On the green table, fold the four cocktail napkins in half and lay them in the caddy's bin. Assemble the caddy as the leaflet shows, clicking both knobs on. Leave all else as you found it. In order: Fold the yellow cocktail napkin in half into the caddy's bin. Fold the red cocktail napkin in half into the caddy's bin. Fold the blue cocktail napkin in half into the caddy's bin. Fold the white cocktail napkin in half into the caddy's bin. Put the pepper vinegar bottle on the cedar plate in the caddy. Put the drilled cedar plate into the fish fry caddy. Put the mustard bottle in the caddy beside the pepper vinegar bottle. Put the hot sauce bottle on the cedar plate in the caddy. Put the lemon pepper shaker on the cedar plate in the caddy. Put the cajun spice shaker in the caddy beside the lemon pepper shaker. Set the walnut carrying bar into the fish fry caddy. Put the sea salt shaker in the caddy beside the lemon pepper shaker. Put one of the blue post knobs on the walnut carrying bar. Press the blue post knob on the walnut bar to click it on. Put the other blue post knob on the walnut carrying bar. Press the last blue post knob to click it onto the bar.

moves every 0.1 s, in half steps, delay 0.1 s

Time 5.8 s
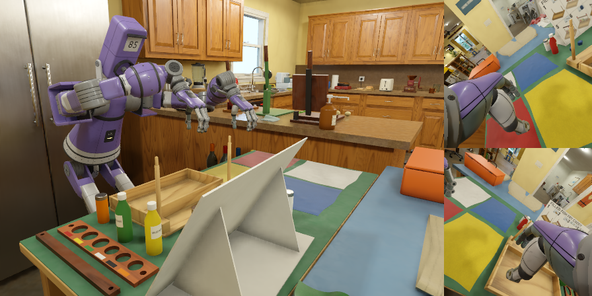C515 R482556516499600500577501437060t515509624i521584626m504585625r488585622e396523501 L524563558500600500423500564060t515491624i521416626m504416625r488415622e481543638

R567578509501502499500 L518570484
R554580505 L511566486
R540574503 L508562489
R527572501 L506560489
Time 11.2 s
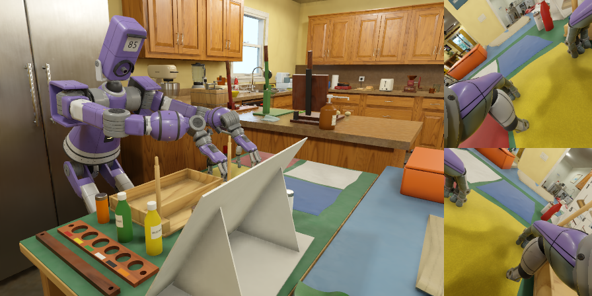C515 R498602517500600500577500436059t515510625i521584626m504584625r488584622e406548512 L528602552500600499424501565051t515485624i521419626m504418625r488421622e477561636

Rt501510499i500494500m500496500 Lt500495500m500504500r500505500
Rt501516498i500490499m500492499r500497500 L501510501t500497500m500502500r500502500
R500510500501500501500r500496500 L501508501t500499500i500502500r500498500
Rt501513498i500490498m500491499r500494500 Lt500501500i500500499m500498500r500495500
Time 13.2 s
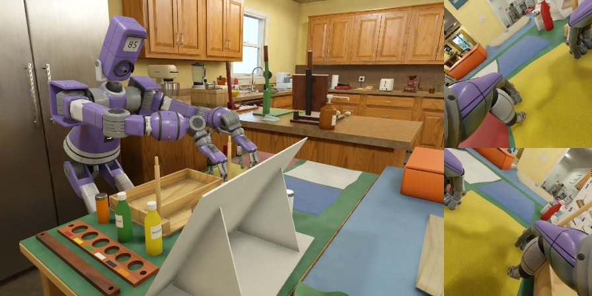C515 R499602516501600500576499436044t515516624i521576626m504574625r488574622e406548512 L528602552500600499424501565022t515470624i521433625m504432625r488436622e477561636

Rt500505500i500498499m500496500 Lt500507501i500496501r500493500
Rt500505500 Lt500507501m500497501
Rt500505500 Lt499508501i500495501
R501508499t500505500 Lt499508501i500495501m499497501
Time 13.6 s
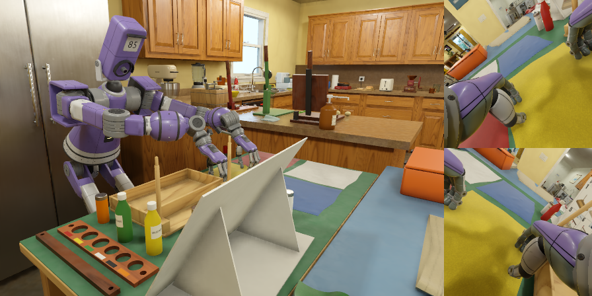C515 R498602517501600500577500436040t515517625i521574625m504571625r488572622e406548512 L528602552500600499424501565027t515474624i521432625m504431625r488429622e477561636

Rt500504500r500498500 Lt499508501i500494501
Rt501517497i500492499m500495499r500496500 Lm499497501
Rt503530492i499485497m500492497 Lt500507501i501494501
Rt504537488i499481496m500489497r500497500 Lt500501500i501500500m500499500r500505500
Rt503527490i499485496m500491498r500496500 Lt501493499i500504499m501502500r500507500
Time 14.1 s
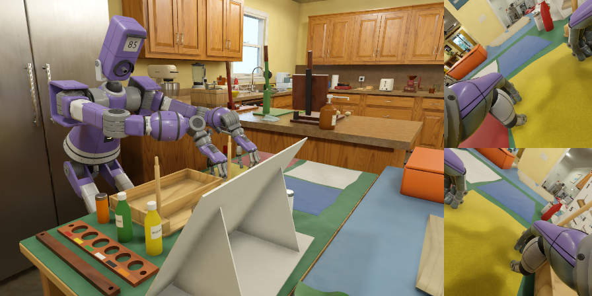C515 R498603516500600500576500436005t517543618i520561623m504564623r488568622e406548512 L528602552500600499424501565030t515476624i521431625m504430625r488430622e477561636

Rt498483506i501507503m500504503r499500500 Lt501486497i500508498m501504499
R500504500m500508503r500502500 Lt501481495i499510497m500505498
R501502499i501510503m500509503 L501500499500500500500
Rt499489503i501510503m500509503 Li500505499m500506499r500502500
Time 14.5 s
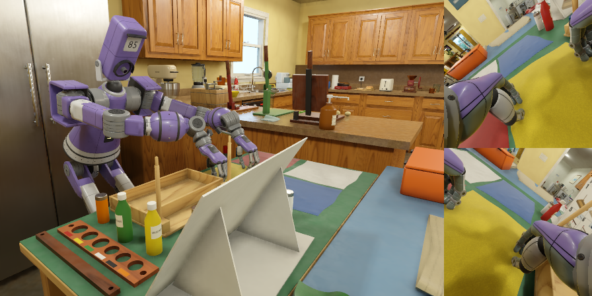C515 R499602516501600500576499436017t515533623i521564624m504566624r487568622e406548512 L528603552500600499424501565007t516460620i520440623m504434623r488436622e477561636

Rt499490502i500508502 Lt500497499
Rt500490501i500507501 Lt500498500i500502500r500502500
Rt500491501m500505502 L500502500t500497500i500502500m500502500r500502500
Rt500492501i500506501 Lt499517505i500489503m500495502r500494500
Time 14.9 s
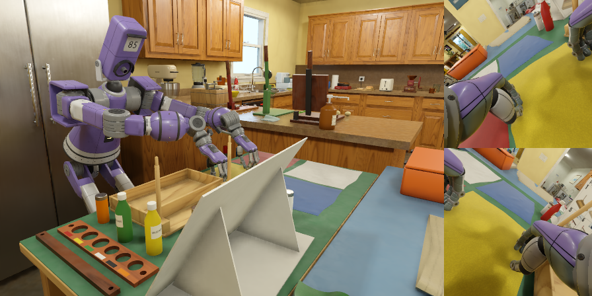C515 R499602516501600500576499436027t515526624i521568625m504568625r488569622e406548512 L528602552500600499424501565001t516456619i521443623m504437623r488438622e477561636

hold
Ri501504500
Ri501503500m500504501
hold
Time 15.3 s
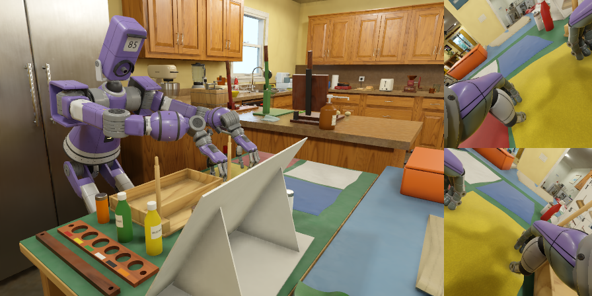C515 R499602516501600500576499436030t515525624i522572626m504568626r488569622e406548512 L528602552500600499424501565024t515472624i521432625m504433625r488432622e477561636

Ri500497500 Lt500502500
Lt500503500
Rt500496501i499496500m499503501
hold
Ri499496499 Lt500500501
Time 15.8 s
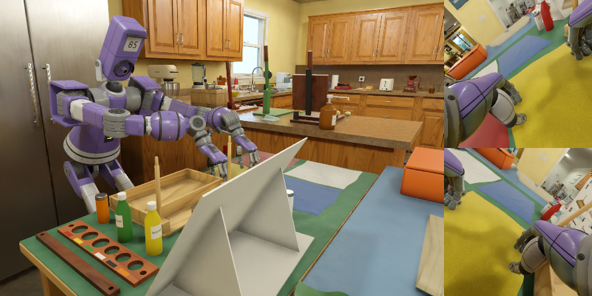C515 R499602516501600500576499436029t515524624i521569626m504569626r488569622e406548512 L528602552500600499424501565027t515475624i521432625m504433625r488432622e477561636

Ri500498499 Lt500499500m500499500
Rt500497501i500500499m500502501 Lt500499500
Ri500501500
hold
L501504499
R500508500m500501500 L501506499
Rt500497500 L501508499
Rt500501500m500498500r500498500 Lt500498500i500502500m500501500r500502500
Rt500506500i500496500m500495500r500495500 L500510500t500495500i500505500m500505500r500505500
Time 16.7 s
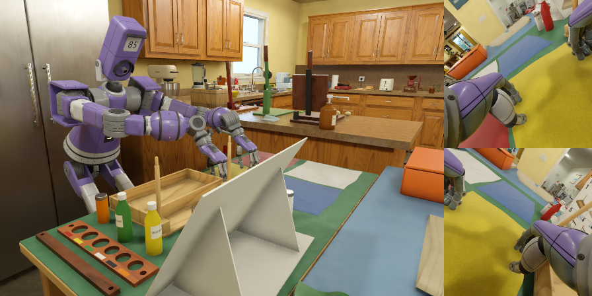C515 R499602516501600500576499436028t515525625i521567625m504569626r488568622e406548512 L528602552500600499424501565027t515475624i521433625m504432625r488432622e477561636

R500508500m500494500r500495500 Lr500505500
Rt500506499i500496500m500494499r500495500 Lt500494500i500506500m500505500r500505500
Rt501508499i500496500m500494499r500495500 Lt500494500i500506500m500505500r500505500
Rt501505499i500496500m500494499r500495500 Lt500498500i500505500m500505500r500505500
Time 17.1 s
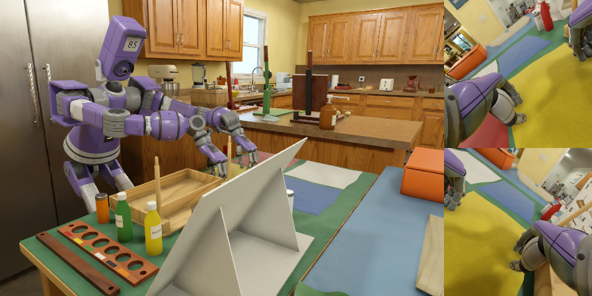C515 R498602517501600500577500436020t514528625i521563625m504562625r488562622e406548512 L528602552500600499424501565020t514473625i521439626m504438625r488439622e477561636

Rt501502499i500496500m500495500r500494500 Li500506500m500505500r500505500
Ri500496500m500496500r500494500 Li500506500m500505500r500505500
Ri500496500m500496500r500494500 L503510500i500506500m500505500r500505500
Rt500502500i500495500m500495500r500494500 Li500507499m500505500r500506500
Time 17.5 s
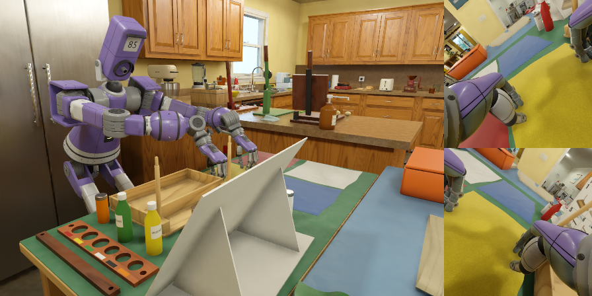C515 R498602517500600500577500436015t515527624i521558625m504556625r488555622e406548512 L528602552500600499424501565014t514474625i521444626m504445625r488445622e477561636

Ri500495500r500494500 Li500508498m500505500r500506500
R500510497i500494500m500495500r500494500 Li500503499m500505500r500506500
Ri500493499m500495500 Lm500505500
R500510500i500497499m500495500 Lt501493499i500501500m500501499
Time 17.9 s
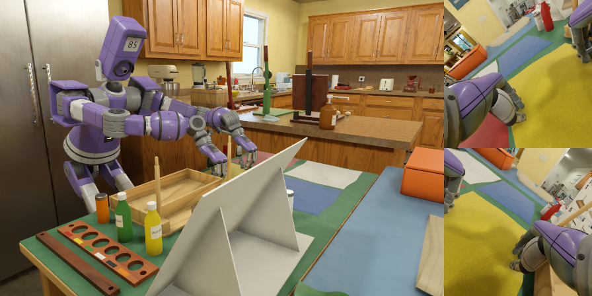C515 R499602516501600500576499436010t515527625i521555626m504551625r488548622e406548512 L528602552501600499424501565008t514473625i521449625m504449626r488452622e477561636

Rt501507499i500494499m500499500 L501512501t502479494i499510496m500505497
R500508500t502521494i499488495m501497497 Lt504467487i498517492m501508495
Rt504532488i498482492m501493496 Lt505463484i498518491m501509495r500501500
Rt505537484i498480490m501491495 L501508499t504471486
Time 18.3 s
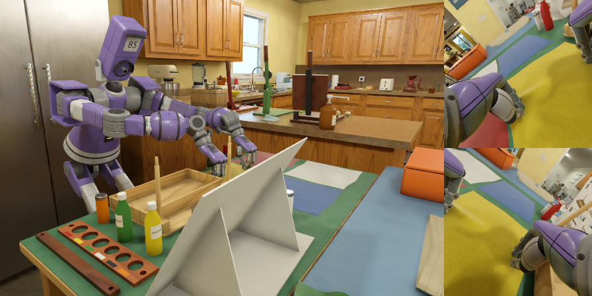C515 R498602517501600500577500436000t515538623i521545624m504546623r488547622e406548512 L528603552500600499424501565000t515461622i522454624m505455623r488453622e477561636

R500506497 Lm500506497
R500506500m501492496 L500508500t505473487i497516492m500507497
Ri497483491
R500508497t505527486i497482490 L503510500t506472486i497517491m502507497
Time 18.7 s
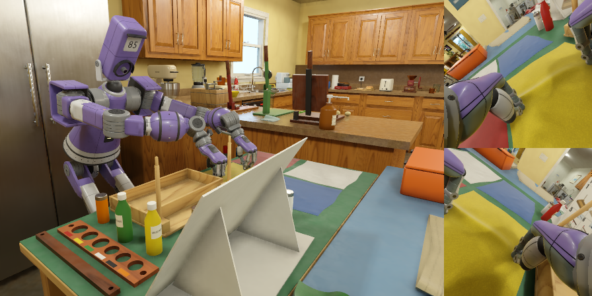C515 R499603517501600500577499436000t513542622i521546624m503545623r488547622e406548512 L528603552500600499424501565000t513459622i521455624m503455623r488453622e477561636

R501502499t506528486i497481490 L501502499t506471486i497517491m502508497
Rm502492496
Li497518490
Rt506528486
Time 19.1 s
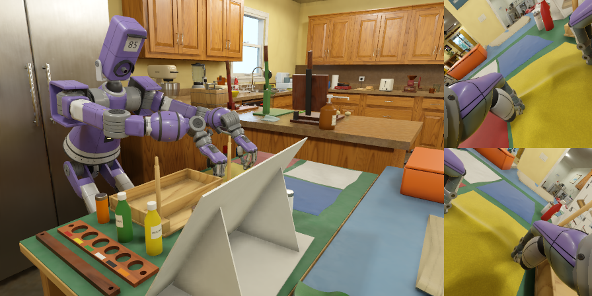C515 R499603517501600500576499436000t514542622i521546624m504545624r488547622e406548512 L528603552500600499424501565000t513459622i521455624m504456624r488453622e477561636

Lt506471485
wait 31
R501496499 L501496499
R501488499t505527487i497482491m500492496r500501500 L501490499t505473487i497518491m501507496r500499500
R503482497t503511496i499497498m499506501r499511502 L501484499t503488496i499503499m500493501r498487503
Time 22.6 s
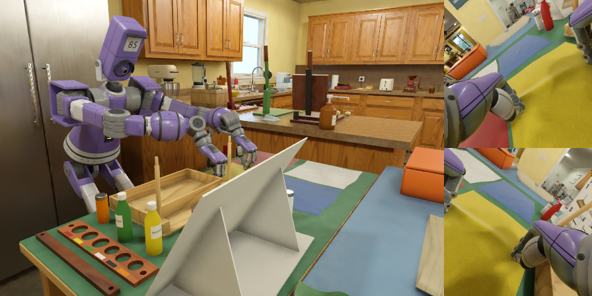C515 R499602516500600500576500436000t514543622i521547625m505545624r488547622e406548512 L528602552500600499424501565000t514458622i521454624m504456624r488453622e477561636

R501482499t501478504i502527504m500534504r498530504 L501482499t501521505i501473505m498465505r497466504
Rt500456502i500547502m498549501r499547501 Lt500545503i501450502m498450503r497451500
Rt501456502i501549500m499544500r500536499 Lt501545502i502455501m500455500r501465498
Rt500468498i499533496r502520497 Lt501532497i499474497m502476496r503482497
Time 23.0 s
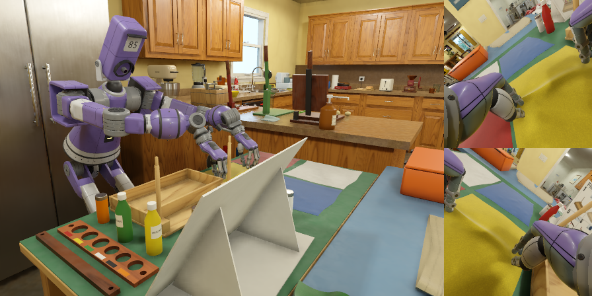C515 R499599516501600500576499436050t515515627i522577629m505584628r486584626e406547512 L529599552500600499424501565052t514486628i522422629m502416629r484413625e478560635

R500500500i499517496m499510498r501511497 Li499484496m502490497r503491497
Rr501507498
Rm500502499
L500500500
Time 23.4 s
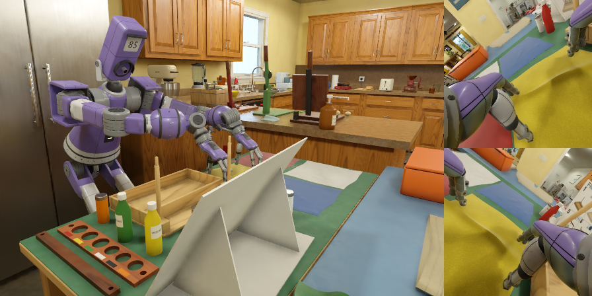C515 R499599516501600500576499436089t515494624i521597627m504600626r487600622e406547512 L529599552500600499424501565089t515507624i521404627m504400625r488400622e478560635

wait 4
L499500501
hold
hold
hold
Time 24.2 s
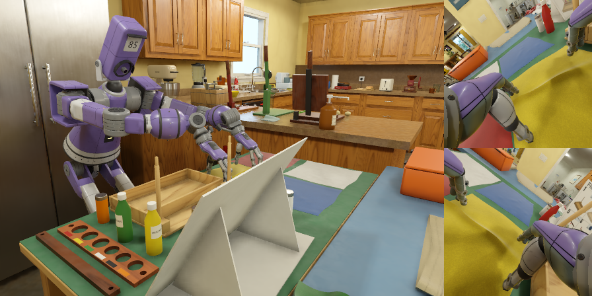C515 R499599516501600500576499436090t515493624i521597627m504600625r488601622e406547512 L528599552500600499424501565090t515507624i521403627m504400625r488399621e478560636

R500500503501504501500 L504500499501502501500
R499500507501508501500 L508500497501506501500
R497502509500512500500 L514502497500512500500
R496504510499514501500 L516504498500514500500
R497508509499512501500 L511508500500510500500
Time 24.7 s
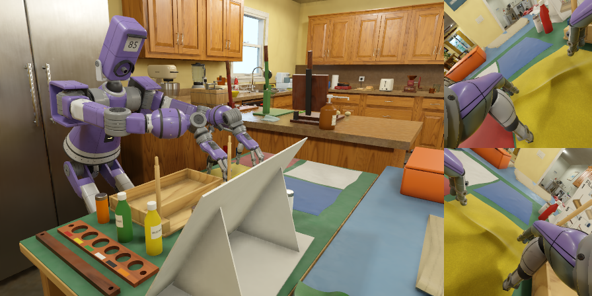C515 R498600517500600500572500431090t515493624i521597627m504600625r488601622e407547514 L530600551500600500428500569090t515507624i521403627m504400625r488399621e478559634

R497512506500508500500 L506512500500506500500
R497512503 L503510500500504500500
hold
hold
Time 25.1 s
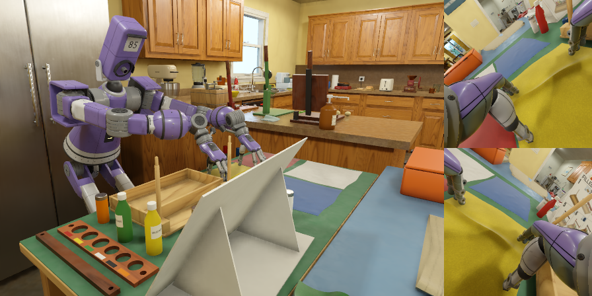C515 R498602519500600500569500427090t515493624i521597627m504600625r488601622e408548515 L532601551500600500431500572090t515507624i521403627m504400625r488399621e478560633

hold
L500502500
R501504499 L500506500
R500508500 L500510500
R501510501 L500510500
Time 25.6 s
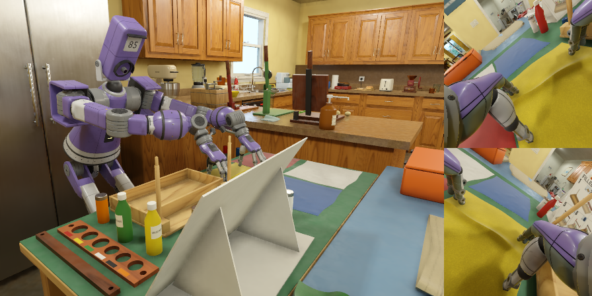C515 R498602518500600500569500427090t515493624i521597627m504600625r488601622e408548515 L532602551500600500431500572090t515507624i521404627m504400625r488399621e477560633

R501510501 L500512500i500494498
R501512501i500505498 L500512500i500494497
Ri501506497 L500512500i500493497
Ri501506496 Li500493496
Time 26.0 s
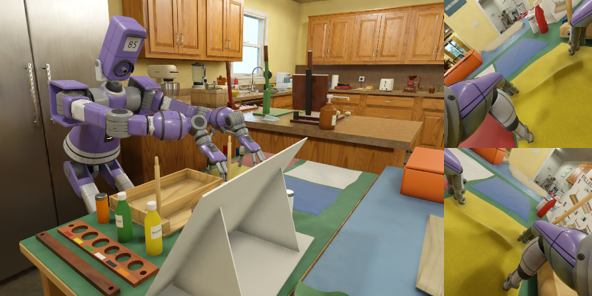C515 R498602519501600499569499427091t514493624i520598627m503601625r488601622e408549515 L532602551501600499431501572090t515507624i521403627m504400625r488399621e477560634

R500510500i501506496 Li500492495
Ri501506496 Li501491495
Ri500501500 Li500498499
Rt501506500i500488502m501494500r500495500 Lt500493500i500512502m500506500r500506500
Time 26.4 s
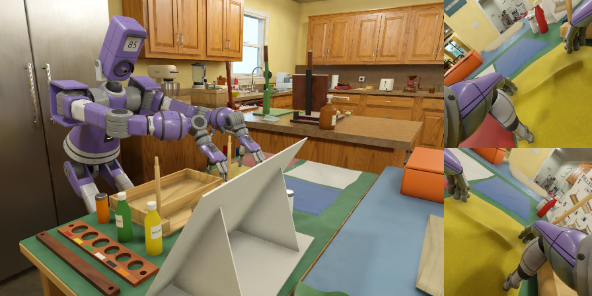C515 R498602518501600499569499427094t515493624i521605623m504601625r488601622e408549515 L532602551501600499431501572095t515507624i521394622m504400625r488399621e477560634

Li500516503
Rt500507500 Lr500506500
Rt500508501i500493501m500493501r500495500 Lt500492501i500509501m500507501r500506500
Rt500508500i500493500m500498501r500495500 Lt500492501i500507501m500502501r500506500
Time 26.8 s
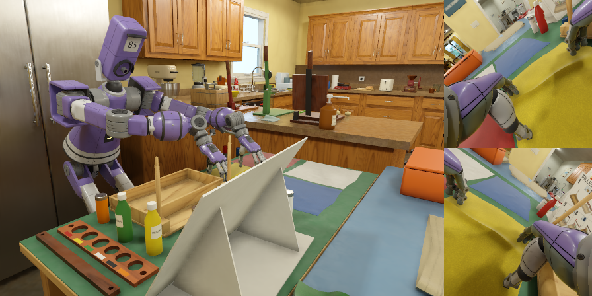C515 R498602518501600499569499427083t515497624i521591625m504600624r488595622e408549515 L532602551501600499431501572081t515502624i521410625m504401624r488407621e477560634

Ri500494500r500495500 Li500506500r500506500
Rt500507501i500495500r500495500 Lt500494500i500505500r500506500
Rt500508501i500494501r500495500 Lt500495500m500501501r500505500
Rm500498501r500495500 Lt500495500i500505500r500505500
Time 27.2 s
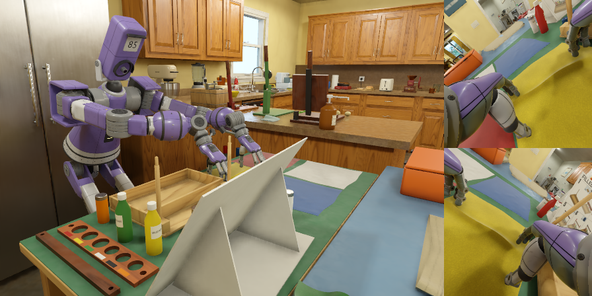C515 R498602518501600500569499427077t515501624i521586625m504600625r488588622e408549515 L532602551500600499431501572075t515498624i521415625m504400625r488414621e477560633

Rt500506500i500495500r500495500 Lt500494500i500505500r500505500
Ri500497499m500499500r500495500 Li500505500r500505500
Rt500505500i500497500r500495500 Lt500494500i500505500m500501500r500505500
Rt501506500i500495500r500495500 Lt500494500i500505500r500505500
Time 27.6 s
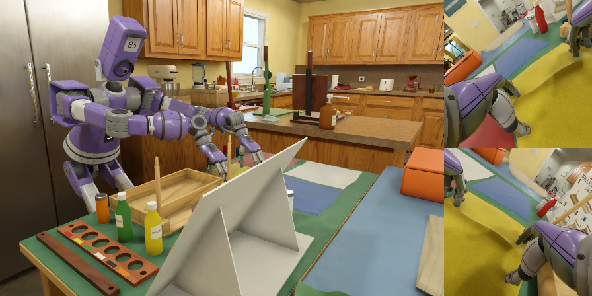C515 R498602519501600500569499427072t514504624i521583625m504600625r488582622e408549515 L532602551501600499431501572070t515495624i521419625m504400625r488420621e477560634

Rt501506500i500495500r500495500 Lt500494500i500505500r500505500
Rr500495500 Lt500494500r500505500
Rt500506500i500495500r500495500 Lt501494500r500505500
Rt500507500r500495500 Lt501494500i500505500r500504500
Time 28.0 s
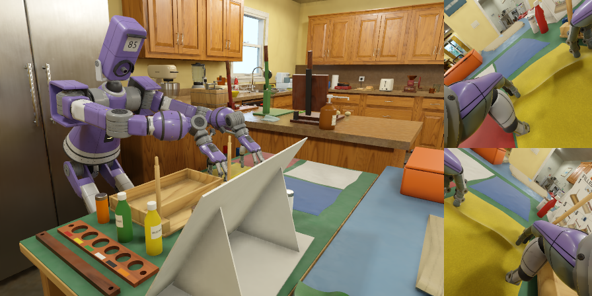C515 R498602519501600500569499428070t515505624i521582625m504600625r488576622e408549515 L532602551500600499431501572067t514492624i521419625m504401625r488426621e477560633

Ri500495500r500495500 Lt501494500r500504500
Rr500495500 Li500501500r500504500
Rt501507501r500495500 Lt500494500r500504500
Rr500495500 Lr500504500
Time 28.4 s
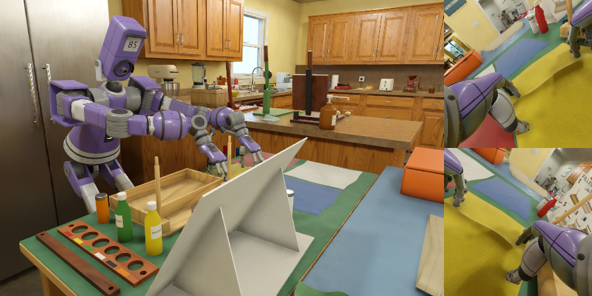C515 R498602518501600500569499427068t514507624i521581625m504600625r488570622e408549515 L532602551500600499431501572065t515490624i521418625m504401625r488431621e477560633

Rt501503501i500499500r500505500 Li500501500r500504500
Rt501516499i500494499m500495501r500517500 Lt500494500i500501500r500504500
Rt502529496i500486498m500490501 Lr500504500
Rt503539491i499481496m500487500 Lr500504500
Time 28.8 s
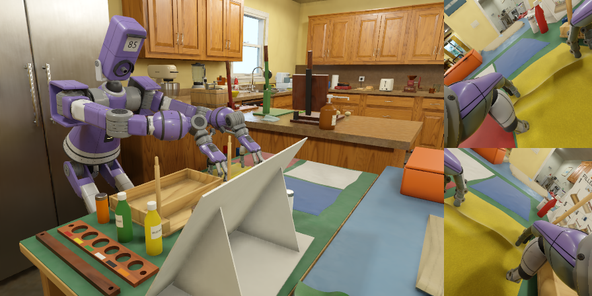C515 R498602519500600500569500428056t515515624i521574625m504599625r488582622e408548515 L532602551500600499431501572065t515489624i521418625m504400625r488436621e477560633

Rt503535490i499483496m501483499r500499500 Lt501494500i500503500m500503501r499491501
Rt502521492i499485496m500481499r500491500 Lt501480498i500511499m501507501r500477500
Ri500488497m500483499r500489500 Lt503467493i499518497m501511500r500479500
Rt501508498i500488497m500486499r500490500 Lt503463490i499520496m501514500r500489499
